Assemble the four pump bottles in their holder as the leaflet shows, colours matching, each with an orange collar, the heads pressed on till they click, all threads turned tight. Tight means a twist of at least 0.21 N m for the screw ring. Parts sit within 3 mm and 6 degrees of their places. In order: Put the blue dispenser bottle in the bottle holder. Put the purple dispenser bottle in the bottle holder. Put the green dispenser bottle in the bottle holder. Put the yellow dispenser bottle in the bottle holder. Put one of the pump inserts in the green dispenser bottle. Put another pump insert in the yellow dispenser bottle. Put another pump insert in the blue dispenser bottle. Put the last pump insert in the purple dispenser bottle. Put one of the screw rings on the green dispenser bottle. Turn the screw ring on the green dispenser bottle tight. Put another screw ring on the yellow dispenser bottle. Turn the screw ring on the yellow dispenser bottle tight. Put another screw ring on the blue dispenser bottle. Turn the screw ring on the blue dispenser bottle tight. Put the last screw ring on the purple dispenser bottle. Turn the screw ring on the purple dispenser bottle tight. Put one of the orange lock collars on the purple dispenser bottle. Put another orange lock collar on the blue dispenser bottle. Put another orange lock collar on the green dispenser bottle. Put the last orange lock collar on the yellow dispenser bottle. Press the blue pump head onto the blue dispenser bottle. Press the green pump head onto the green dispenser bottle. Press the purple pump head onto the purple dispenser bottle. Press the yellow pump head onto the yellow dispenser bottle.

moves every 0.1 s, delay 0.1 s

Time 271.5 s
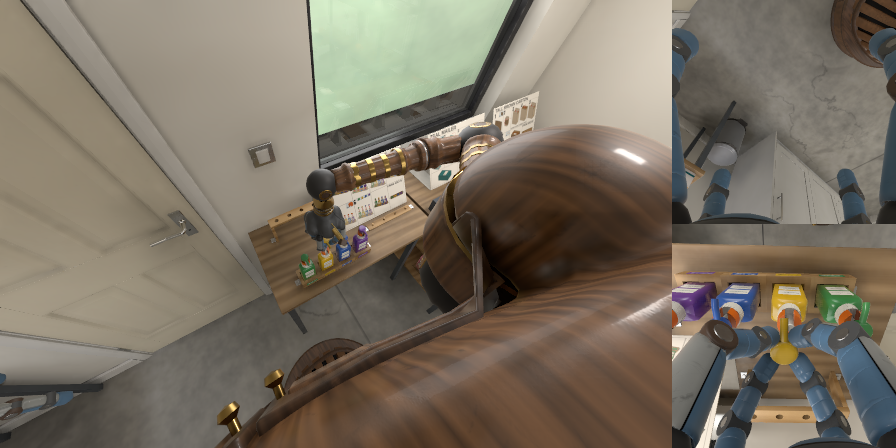C555 R491677352500600500403500525022t500480679i520500679m500522679r479500678e593590372 L347635226500600500582500557195t500610679i610500679m500390679r390500679e370608134 E465555

Rt500510495i485500493m501485493r512499494
Ri486500493m501486493r511499494
hold
hold
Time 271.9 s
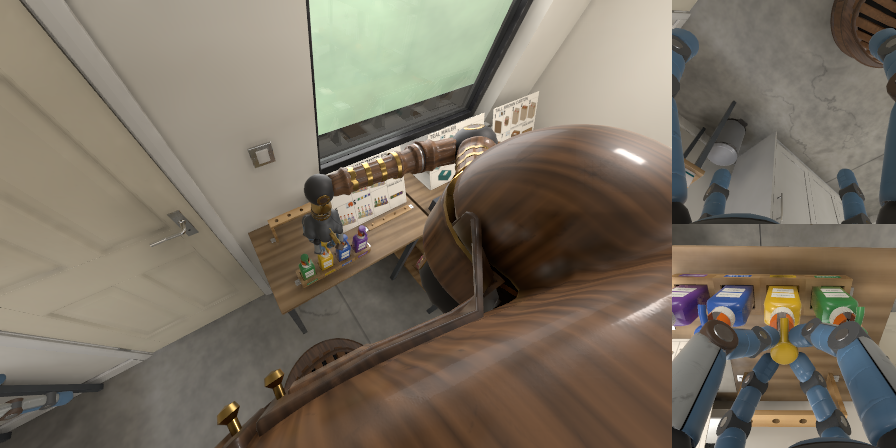C555 R490679351500600500403499525022t500480679i521500679m500522680r478500678e591592372 L347635226500600500582500557195t500610679i610500679m500390679r390500679e370608134 E465555

hold
R502500500
R503500501
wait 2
R501500499
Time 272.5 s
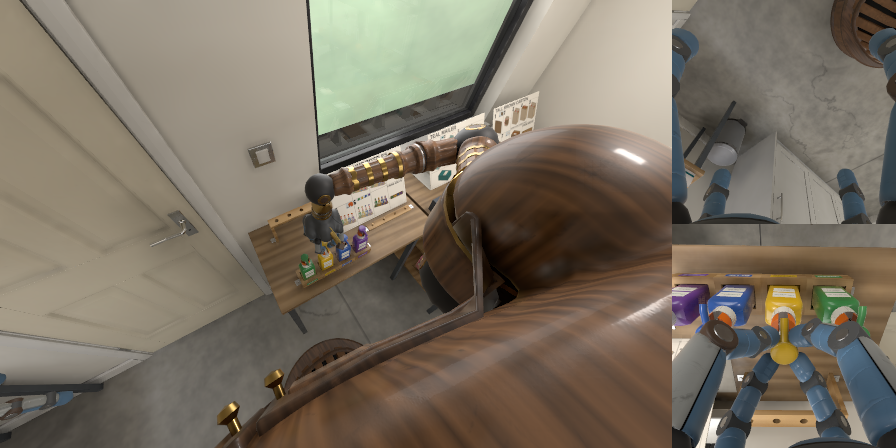C555 R490679351499600500403499525022t500480679i521500679m500522680r478500678e591592372 L347635226500600500582500557195t500610679i610500679m500390679r390500679e370608134 E465555

hold
R501503499500501499500
R502510498500503499500
R502513498
R502510499500501500500
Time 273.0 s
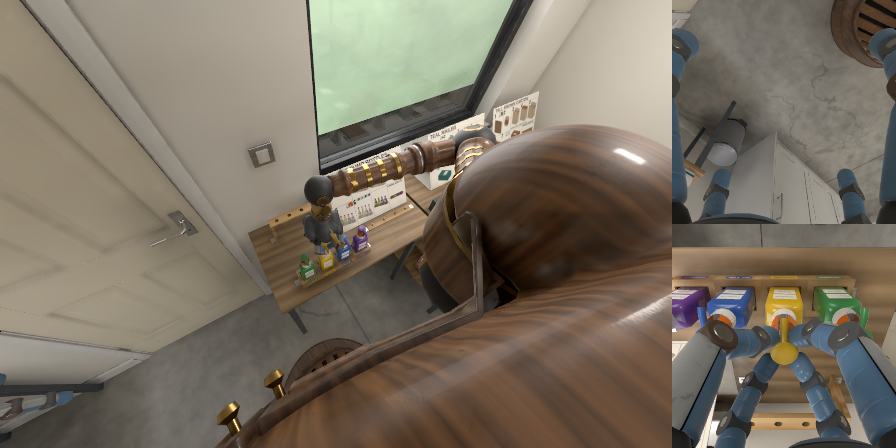C555 R490681351500600500404500527022t500480679i521500679m500522680r478500678e591593372 L347635226500600500582500557195t500610679i610500679m500390679r390500679e370608134 E465555

R502507499
R501506499
R501507500t500511494i484500491m501484492r512499494
R501509500t501512493i482500490m501482490r514499493
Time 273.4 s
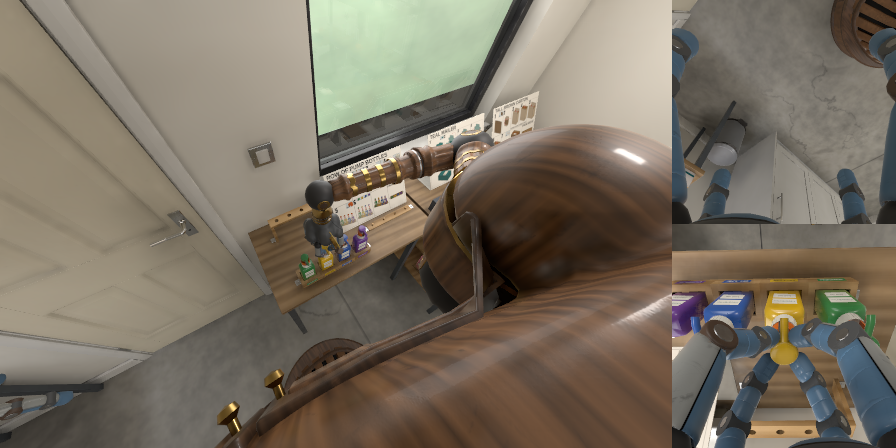C555 R490684351500600500404500528022t500480679i520500679m500522679r478500678e590595372 L347635226500600500582500557195t500610679i610500679m500390679r390500679e369608134 E465555

R502509500t501513493i481500489m501481490r516499492
hold
R502503500
R501500499
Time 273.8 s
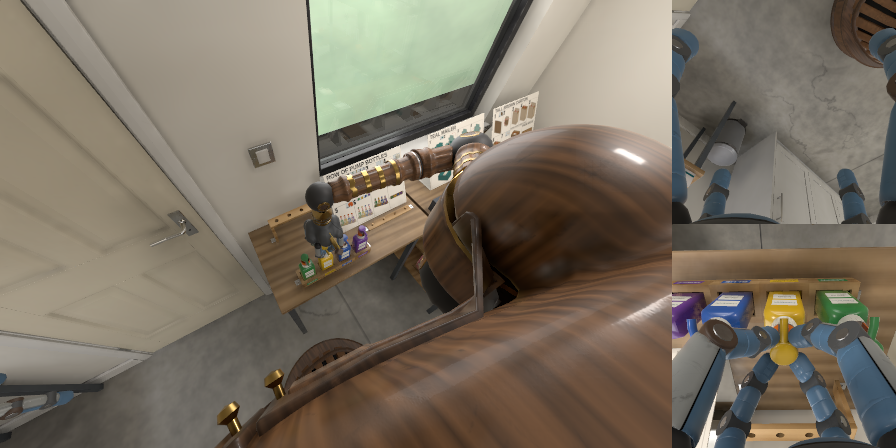C555 R490686351500600500404500528021t500480679i520499679m500521679r479500678e590596371 L347635226500600500582500557195t500610679i610500679m500390679r390500679e369608134 E465555

R501499499
hold
R502499500t501512494i483500491m501483491r514500493
Rt501510495i486500493m501487493r510500495
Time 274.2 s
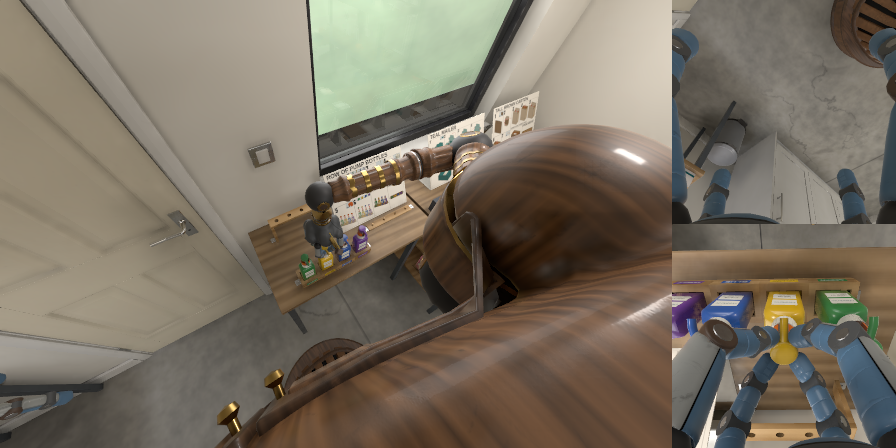C555 R490686351501600500404501528022t500480679i520499679m500521679r478500678e590596371 L347635226500600500582500557195t500610679i610500679m500390679r390500679e369608134 E465555

hold
Rt500509496i488500494m501488495r509500496
Rt500504499i495500498m500495498r504500499
Rt500499500i500500499m500499500r500499500
Ri501500500m500501500r499500500
R501500499500499500500t500498499i501500499m500501499r498500499
Rt500498499i502500499m500502499r498500499
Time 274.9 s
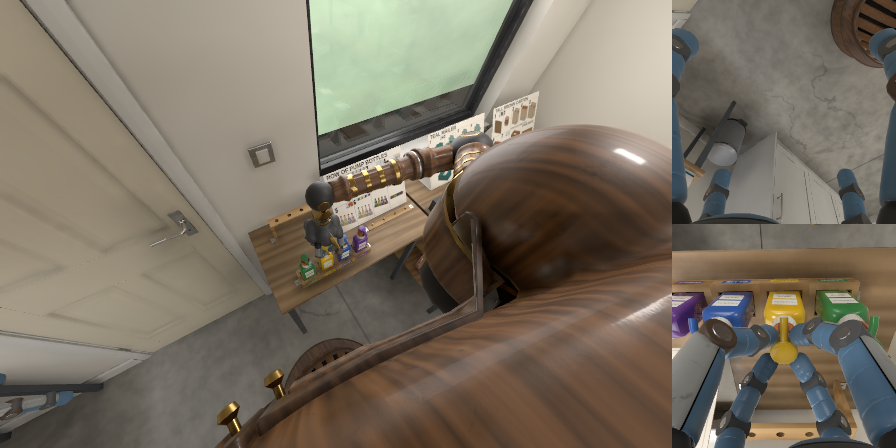C555 R490686351501600500404500528025t500478680i522499680m500523680r477500679e591596371 L347635226500600500582500557195t500610679i610500679m500390679r390500679e370608134 E465555

R501498500t500495500i505500500m500504500r496500500
R501489500t500490500i510500500m500509500r490500501
R501477500500501500500t500486500i514500500m500514500r485500501
R499462505t500484500i517501500m500517500r482500501e500477507
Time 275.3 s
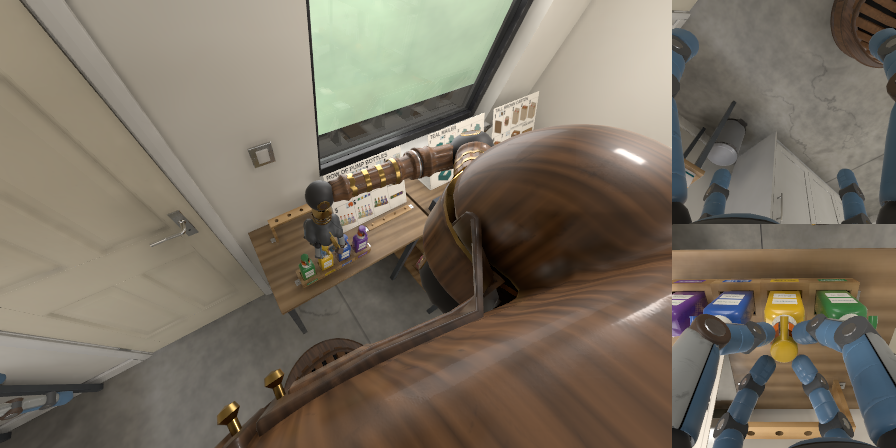C555 R490685351501600500404501527032t500474679i526499679m500526679r474500678e591595371 L347635226500600500582500557195t500610679i610500679m500390679r390500679e370608134 E465555

R497451511t500486500i516501500m500515500r484500500e500469509
R495451518m500510500r491500500e498470508
R493458523e497474507
R493473522500500501500e496484504
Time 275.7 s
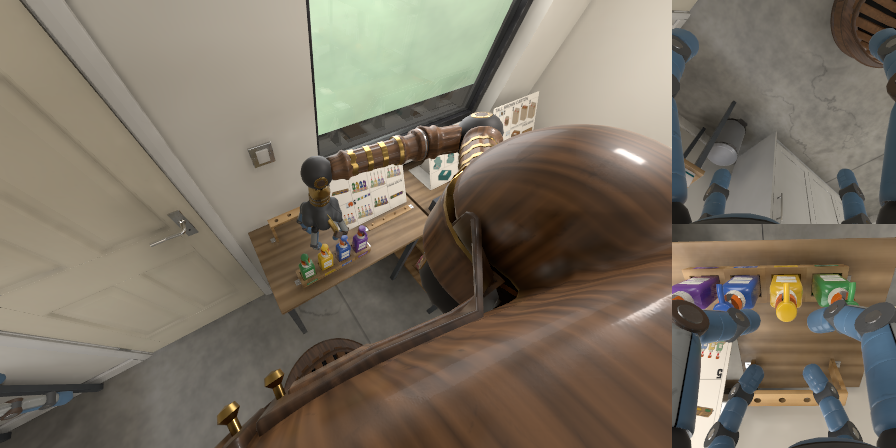C555 R489665356500600500404500528071t500454679i545500679m500545679r453500679e591584374 L347635226500600500582500557195t500610679i610500679m500390679r390500679e369608134 E465555

R495489516e497494502
R498498508e498499501
R500500503500500500500
hold
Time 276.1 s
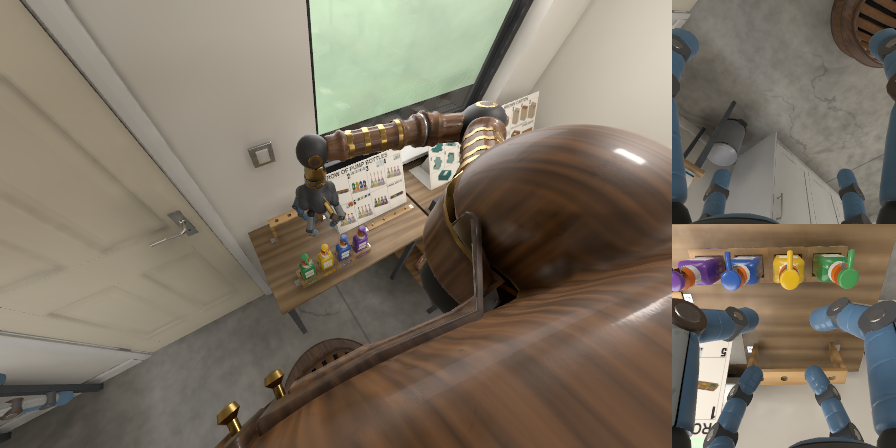C555 R487658362500600500404500528074t500453679i547500679m500547679r453500679e590579375 L347635226500600500582500557195t500610679i610500679m500390679r390500679e370608134 E465555

hold
hold
hold
hold
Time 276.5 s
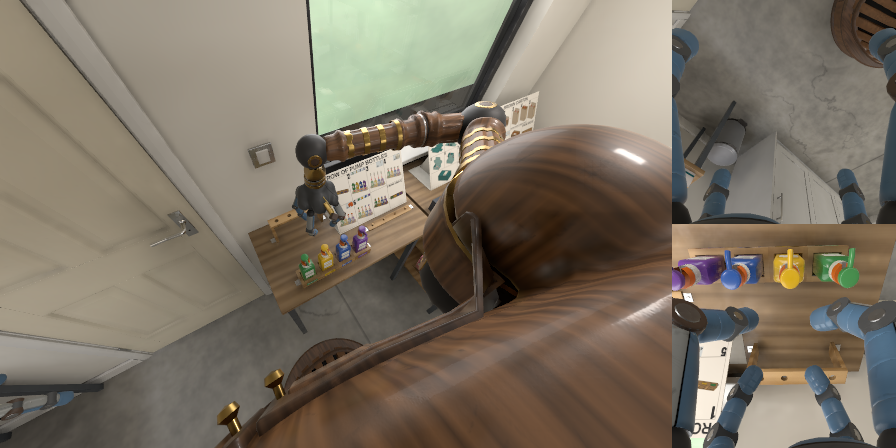C555 R486659363500600500404500528074t500453679i547500679m500547679r453500679e590580375 L347636226500600500582500557195t500610679i610500679m500390679r390500679e370608134 E465555

hold
hold
hold
hold
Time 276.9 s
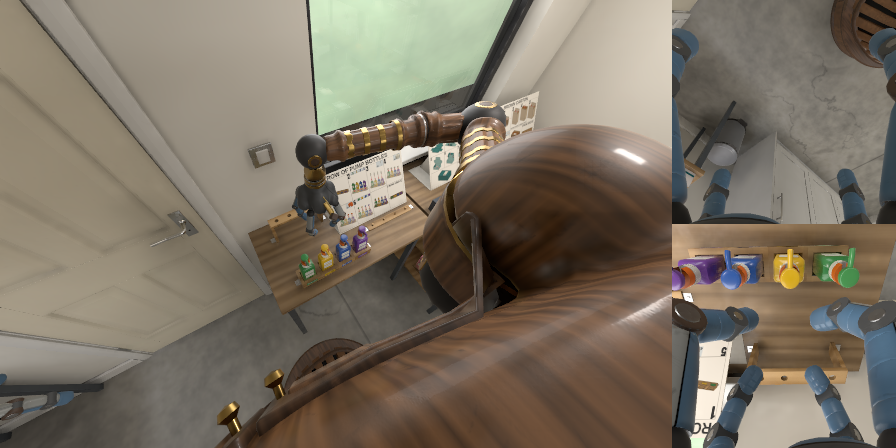C555 R486659363500600500404500528074t500453679i547500679m500547679r453500679e590580375 L347636226500600500582500557195t500610679i610500679m500390679r390500679e370608134 E465555

done
